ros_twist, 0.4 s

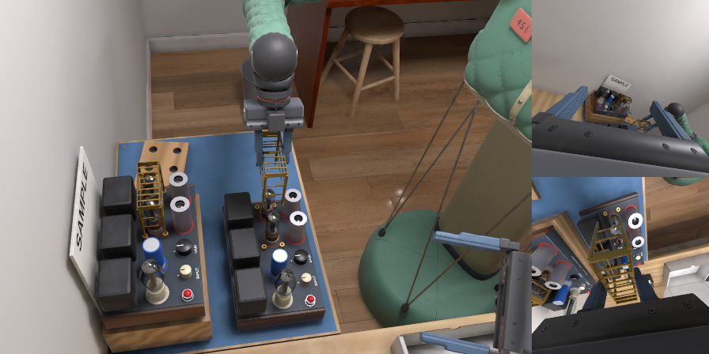R 724 -63 292, 14 36 -92, -94 34 -1, 43. L 736 370 518, 74 -66 -12, -57 -71 41, 110. Base. Camera 1064 509 1061, -31 -54 -78, -89 45 4

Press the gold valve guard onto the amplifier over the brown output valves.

right_twist: {linear: {x: 0.008, y: 0.030, z: -0.124}, angular: {x: 0.01, y: 0.00, z: 0.05}}
right_gripper: {position: 0.032}
left_twist: {linear: {x: -0.002, y: -0.003, z: 0.002}, angular: {x: 0.00, y: 0.00, z: 0.00}}
left_gripper: {position: 0.110}
cmd_vel: {linear: {x: 0.000, y: 0.000}, angular: {z: 0.000}}
